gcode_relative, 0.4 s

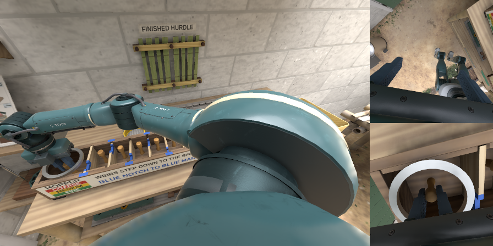R 587 -72 87, -2 -1 -100, -68 -74 2, 20. L 343 316 467, 1 0 -100, 0 -100 0, 110. Base. Head -59 42. Camera 68 -72 544, 38 -64 -67, -86 -51 0

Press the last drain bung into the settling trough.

T1 G91 G1 X-0.2 Y0.6 Z11.9 A0.1 B0.0 C0.0 S0.2
